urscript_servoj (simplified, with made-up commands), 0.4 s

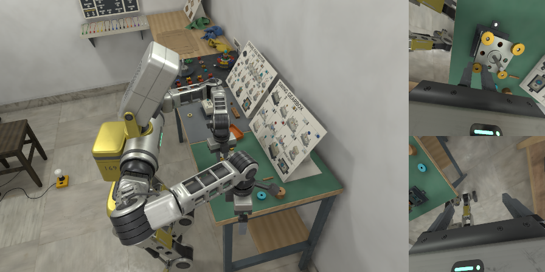R joints -19 127 34 106 -54 89 -147, 379 -309 292, 0 0 -100, 0 -100 0, 110. L joints 86 29 -81 119 -90 98 -162, 341 65 132, 0 0 -100, 95 31 0, 20. Torso joints 389. Base. Camera 309 -805 1055, -3 74 -67, 100 0 -5
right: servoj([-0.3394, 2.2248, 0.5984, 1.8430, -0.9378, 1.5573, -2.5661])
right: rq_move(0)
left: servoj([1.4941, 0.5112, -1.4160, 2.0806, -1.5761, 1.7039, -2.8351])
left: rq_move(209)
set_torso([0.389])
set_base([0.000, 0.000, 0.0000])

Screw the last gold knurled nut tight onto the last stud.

left: servoj([1.4931, 0.5113, -1.4172, 2.0811, -1.5771, 1.7031, -2.8324])
left: rq_move(174)
set_base([0.000, 0.000, -0.0005])
